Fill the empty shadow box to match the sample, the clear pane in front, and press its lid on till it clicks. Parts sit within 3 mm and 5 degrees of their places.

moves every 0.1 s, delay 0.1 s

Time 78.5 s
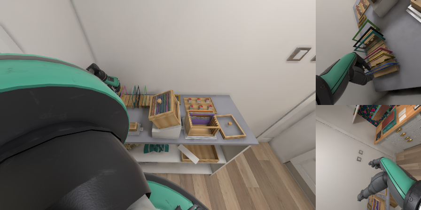C546 R644529236477497597592532523096t515488623i521606624m504606625r487607622l472604602e580587159 L422638416480595524404485478004t515467625i515439626m506456574r490460566l478461560e430569326 E545546

L500500500t500494500i501507500
Lt500494500i501508500
Lt500494500i501506499
L500498500t500498499
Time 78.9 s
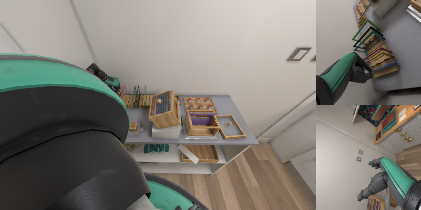C546 R644529236477497597592532523096t515488623i521606624m504606625r487607622l472604602e580587159 L422638416480595524404485478000t515462625i516446626m506456574r490460566l478461560e430569326 E545546

L500491500t501494498i501507498m500500498r500500499l501500499
L500482500t501493497m500500497r500500497l501500497
L500474500t501491497i501507498m500500497
L500469499m500500497r500500497l501500497
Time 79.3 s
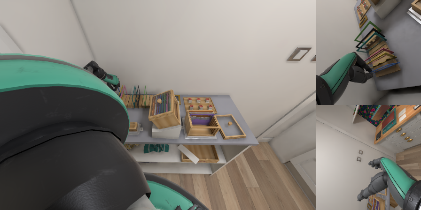C546 R644529236477497597592532523096t515488623i521606624m504606625r487607622l472604602e580587159 L422633416480595524404485478000t515462625i517448626m506456572r490460564l479461558e428569324 E545546

L500459499m500500497r500500497
L502452499501501500500
L513455498502504498500t500493498m500500497r500499498l500499498
L527463497502506497500
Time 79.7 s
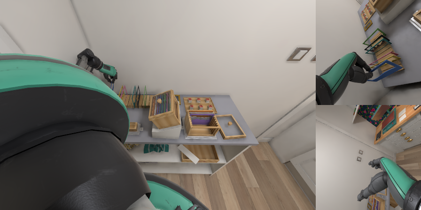C546 R644529236477497597592532523096t515488623i521606624m504606625r487607622l472604602e580587159 L423615416480594526403485479000t515461624i517448626m506456569r490460561l479461555e423567321 E545546

L544479496504505495500
L556493495505501494500t501493498r499499499l500499499
L562500494505492494500
L564500495504482495500
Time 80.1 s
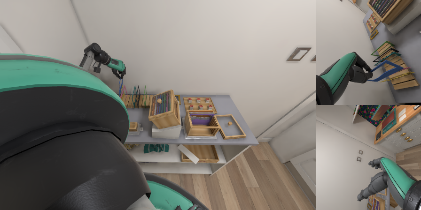C546 R644529236477497597592532523096t515488623i521606624m504606625r487607622l472604602e580587159 L444607415487594533402493482000t515461624i517448626m506456567r490459560l479459554e423572318 E545546

L564500495504478495500
L564499495505477495500
L563500495504476495500e525521495
L563500496504476495500e533520499
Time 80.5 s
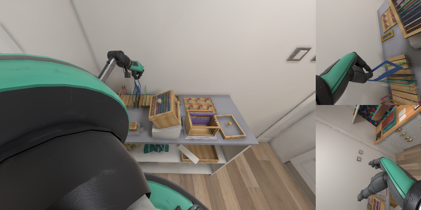C546 R644529236477497597592532523096t515488623i521606624m504606625r487607622l472604602e580587159 L471607413481592533413500450000t515461624i517448626m506456567r490459559l478459553e429583312 E545546

L564499496505476495500e539518502
L564499496505476495500e545516504
L563500496504477495500e552513504
L563499496504477496500
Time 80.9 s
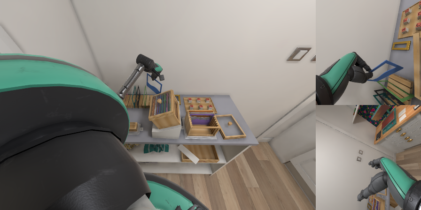C546 R644529236477497597592532523096t515488623i521606624m504606625r487607622l472604602e580586159 L499607411476592531437510423000t515461624i517448626m506456567r490459559l478459553e446591313 E545546

L563499496504476496500
L563500496504476496500
L563500497504476496500
L563500496504476496500
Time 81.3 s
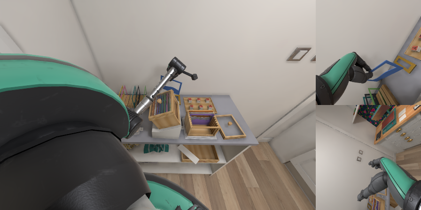C546 R644529236477497597592532523096t515488623i521606624m504606625r487607622l472604602e580587159 L526606409472592527468518407000t515461624i517448626m506456567r490459559l478459553e472592315 E545546

L563501490503477497500e555468510
L560501483503479497500e548462511
L550500473502483497500e544470499
L542500460500488497500
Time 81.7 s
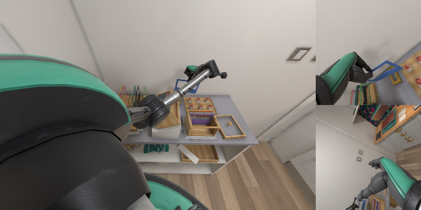C546 R644529236477497597592532523096t515488623i521606624m504606625r487607622l472604602e580587159 L552606403468592522501524403000t515461624i517448626m506456567r490459559l478459553e497579318 E545546

L531501449497493497500
L520500443496498498500
L511501441495502499500
L506502442495504499500e490521484
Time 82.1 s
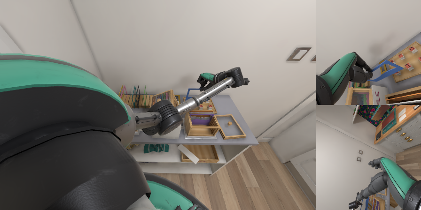C546 R644529236477497597592532523096t515488623i521606624m504606625r487607622l472604602e580587159 L565606381470594517510521403000t515461624i517448626m506456567r490459559l478459553e507578310 E545546

L504502449495504500500e489516489
L503503459495503500500e494512489
L502507472496502500500e497509491
L501509485t502493498i500506498e496505497
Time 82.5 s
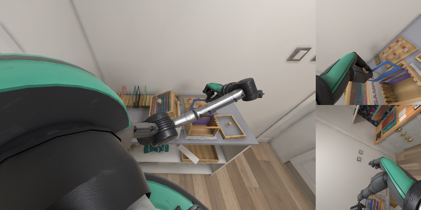C546 R644529236477497597592532523096t515488623i521606624m504606625r487607622l472604602e580587159 L567607360472595513505515401000t515461624i517448626m506456567r490459559l478459553e504586304 E545546

L500507494e497502501
hold
hold
hold
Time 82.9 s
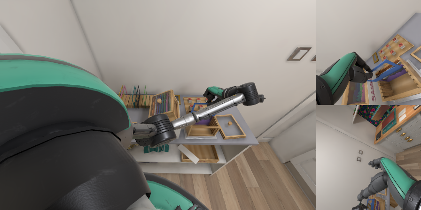C546 R644529236477497597592532523096t515488623i521606624m504606625r487607622l472604602e580586159 L567609358472595512505514401000t516461624i516448626m506456567r490459559l478459553e503587303 E545546

Li501506498l501501500
Lt501494498i501505498
hold
Li500504499
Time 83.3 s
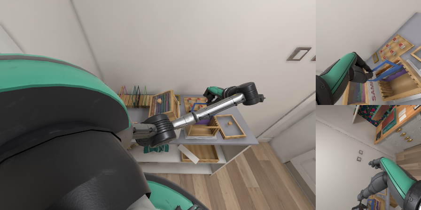C546 R644529236477497597592532523096t515488623i521606624m504606625r487607622l472604602e580586159 L567609358472595512505514401000t516462625i517449625m506456567r490459559l479460554e503587303 E545546

Li500502499l501501500
hold
hold
hold
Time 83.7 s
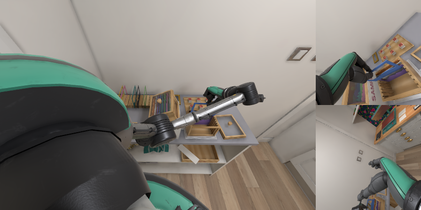C546 R644529236477497597592532523096t515488623i521606624m504606625r487607622l472604602e580586159 L567609358472595512505514401000t516461624i517449625m506456567r490459559l479461554e503587303 E545546

hold
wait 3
L500500500498500500500
L500501501497500500500
L501502501497499499500
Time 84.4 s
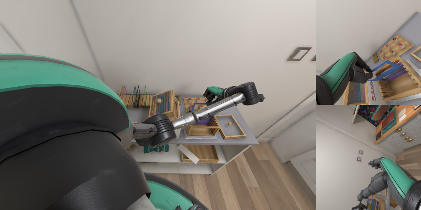C546 R644529236477497597592532523096t515488623i521606624m504606625r487607622l472604602e580586159 L567609358471595511505513401000t516461624i517449625m506456567r490459559l479461554e503587303 E545546

L501502501497499499500
L500502501497499500500
L500502501498499500500e500496504
L501502500498499499500e498496506
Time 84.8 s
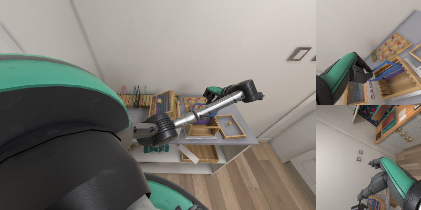C546 R644529236477497597592532523096t515488623i521606624m504606625r487607622l472604602e580586159 L568611358472596506506508400000t516461624i517449625m506456567r490459559l479461554e504586303 E545546

L500503501e498498506
L499506501
L500506500
L500505499
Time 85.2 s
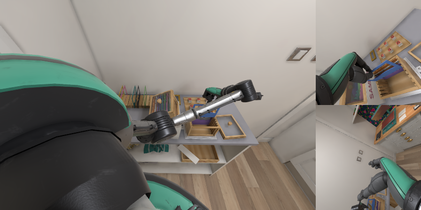C546 R644529236477497597592532523096t515488623i521606624m504606625r487607622l472604602e580587159 L568612358473596504507506400000t516461624i517449625m506456567r490459559l479461554e503585305 E545546

L500505499
L500504500
hold
hold
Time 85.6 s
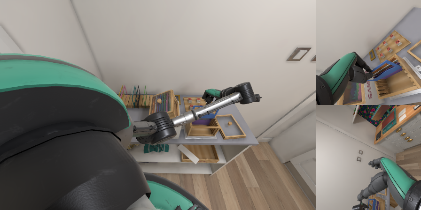C546 R644529236477497597592532523096t515488623i521606624m504606625r487607622l472604602e580587159 L568615358472596504507506400000t516461624i517449625m506456567r490459559l479461554e503586305 E545546

L500500500
hold
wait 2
L500506500
L500514500
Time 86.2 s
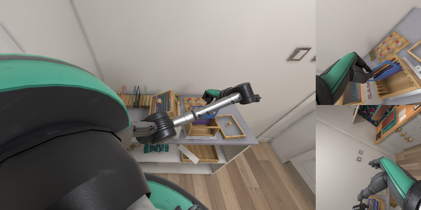C546 R644529236477497597592532523096t515488623i521606624m504606625r487607622l472604602e580587159 L568615358473596504507506400000t516461624i517449625m506456567r490459559l479461554e503586305 E545546

L499523500
L499528500
L500529499
L500526499
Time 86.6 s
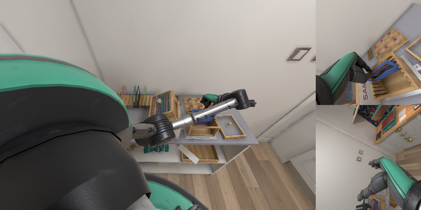C546 R644529236477497597592532523096t515488623i521606624m504606625r487607622l472604602e580587159 L568624358472596504507506400000t516461624i517449625m506456567r490459559l479461554e502588303 E545546

L500521500
L499515500
L499511500
L500509500
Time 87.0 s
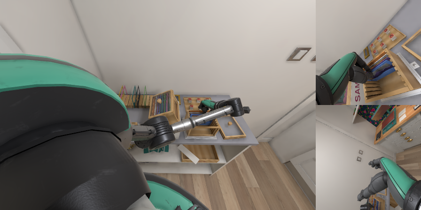C546 R644529236477497597592532523096t515488623i521606624m504606625r487607622l472604602e580587159 L568634358472596504507506400000t516461624i517449625m506456567r490459559l479461554e502589301 E545546

L500505500
hold
hold
L500500499t501497499
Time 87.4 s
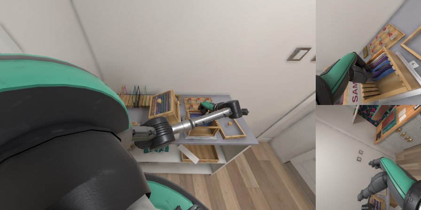C546 R644529236477497597592532523096t515488623i521606624m504606625r487607622l472604602e580587159 L568636358473596504507506400000t516461624i517449625m506456567r490459559l479461554e502589301 E545546

Lt500499500i500499500
L500499498t500501500
L500499497t500502500i500498501
Lt500502500i499497501
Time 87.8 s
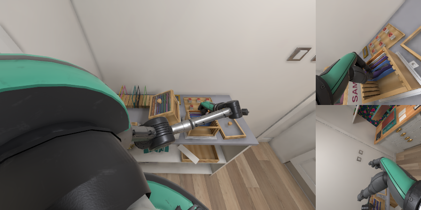C546 R644529236477497597592532523096t515488623i521606624m504606625r487607622l472604602e580587159 L568636358473596504507506400000t516462625i517448626m506456567r490459559l479461554e502589301 E545546

L500498497t500503500i499497501
L500494497t500507500i498488500m500500503r500500502l500500502
L499489498t500505500i499489499m500500505r500500503
L499482501t500501500i500492497m500500506r500500503l500499504
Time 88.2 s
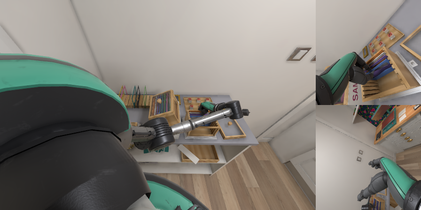C546 R644529236477497597592532523096t515488623i521606624m504606625r487607622l472604602e580587159 L568635357473596504507506400002t515466625i516443627m506456567r490459560l479461554e501589301 E545546

L497477506499501500500t500498500i500498499m500501503l500500503
L491481521495505499500i500503500m500500502r500500502
L483489537491509499500r500500502l500500502
L477495549489512498500m500500501e480491531
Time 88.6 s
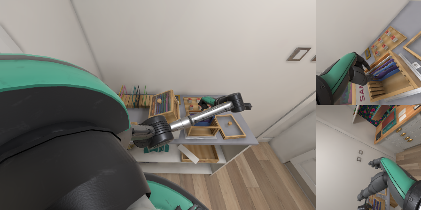C546 R644529236477497597592532523096t515488623i521606624m504606625r487607622l472604602e580587159 L566627360473596502504503400006t515467625i515437625m507457573r490459563l478461558e500589304 E545546

L474498554488514497500r500500501e475486537
L469498555488516497500r500501501e477488531
L465499552489519498500
L461500547492522498500r500501501
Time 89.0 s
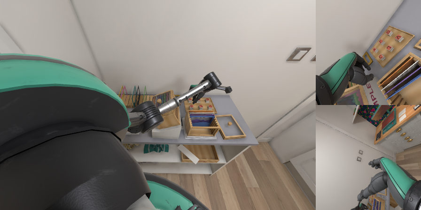C546 R644529236477497597592532523096t515488623i521606624m504606625r487607622l472604602e580587159 L555626382475596490483485403004t515467625i516439625m507457574r490459565l478461559e491584317 E545546

L457500542493524498500
L452501538495525498500
L449500535497526498500
L446501529499526498500
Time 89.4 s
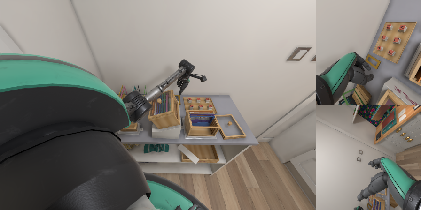C546 R644529236477497597592532523096t515488623i521606624m504606625r487607622l472604602e580587159 L537626401473596488450475417004t515467625i516439625m507457574r490460566l478461559e479580326 E545546

L445501524502526497500
L443501518506525497500
L440500512509524496500
L438501505511522495500
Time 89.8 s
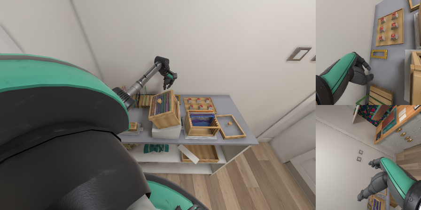C546 R644529236477497597592532523096t515488623i521606624m504606625r487607622l472604602e580586159 L513626412475597501421480442004t515467625i516439625m507457574r490460566l478461559e462579328 E545546

L438501501514521495500
L438501499515521495500
L438500499515520494500e459504473
L439501499515519494500e471504475
